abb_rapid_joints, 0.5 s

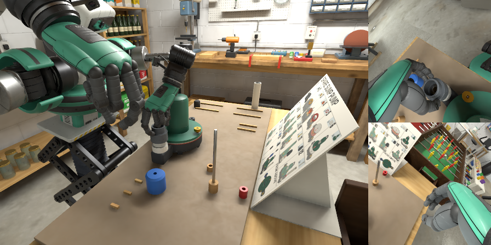R joints 101 68 -52 97 80 -93 20, 540 -354 1125, 0 0 -100, 100 8 0, 16, tips 15 32 124, 24 63 125, 6 62 125, -10 40 66, -22 39 59. L joints 104 18 -84 88 116 -75 -40, 434 -83 961, -3 11 -99, 34 94 10, 48, tips 15 -15 124, 24 -78 126, 6 -79 126, -10 -40 65, -22 -40 59. Torso joints 190. Base. Camera 757 -577 1254, -38 81 -43, 91 42 -3
T_ROB_R: MoveAbsJ [100.7,67.9,-52.2,96.7,79.6,-92.7,20.5], vmax, fine, tool0;
T_ROB_R: g_MoveTo 15.7;
T_ROB_R: Set_thumb [14.9,31.7,124.4];
T_ROB_R: Set_index [23.6,62.8,125.2];
T_ROB_R: Set_middle [6.0,62.0,125.2];
T_ROB_R: Set_ring [-9.8,40.2,65.6];
T_ROB_R: Set_little [-21.6,39.4,59.4];
T_ROB_L: MoveAbsJ [104.5,18.0,-84.2,87.7,116.0,-74.9,-40.1], vmax, fine, tool0;
T_ROB_L: g_MoveTo 48.1;
T_ROB_L: Set_thumb [14.6,-15.2,124.3];
T_ROB_L: Set_index [23.9,-78.0,125.9];
T_ROB_L: Set_middle [6.5,-78.5,125.5];
T_ROB_L: Set_ring [-9.8,-40.3,65.2];
T_ROB_L: Set_little [-21.7,-39.5,58.6];
Set_torso [189.7];
Set_base [0.0,0.0,0.0];

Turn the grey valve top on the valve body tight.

T_ROB_R: MoveAbsJ [100.3,68.1,-52.4,96.8,79.5,-92.3,20.5], vmax, fine, tool0;
T_ROB_R: g_MoveTo 15.9;
T_ROB_R: Set_thumb [14.8,31.8,124.4];
T_ROB_R: Set_index [23.4,62.9,125.5];
T_ROB_R: Set_middle [6.1,62.0,125.3];
T_ROB_R: Set_ring [-9.8,40.3,65.7];
T_ROB_R: Set_little [-21.1,39.6,58.5];
T_ROB_L: MoveAbsJ [117.7,26.0,-96.7,109.6,88.8,-57.3,37.8], vmax, fine, tool0;
T_ROB_L: g_MoveTo 47.7;
T_ROB_L: Set_thumb [14.8,-15.3,124.3];
T_ROB_L: Set_index [23.9,-77.9,125.9];
T_ROB_L: Set_middle [5.9,-78.6,125.4];
T_ROB_L: Set_ring [-9.8,-40.4,65.4];
T_ROB_L: Set_little [-21.4,-39.4,58.9];
Set_torso [191.9];
Set_base [0.1,0.0,0.0];
